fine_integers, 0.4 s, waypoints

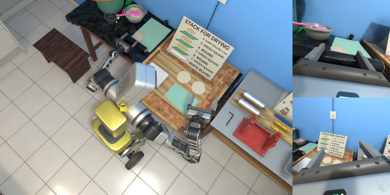R 339 -303 429, 92 40 -7, 40 -86 31, 110. L 499 471 55, 99 13 -3, 13 -99 0, 100. Base. Camera -215 -386 1471, 29 26 -92, 73 -68 4
33912,-30274,42912,-21050,-7945,-20979,11000,49914,47118,5510,-21831,-1391,-21284,10012,0,0,0

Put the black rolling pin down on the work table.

33980,-30229,42887,-21062,-7951,-20972,11000,49475,47044,6526,-21891,-1322,-21185,10018,-10,2,-5
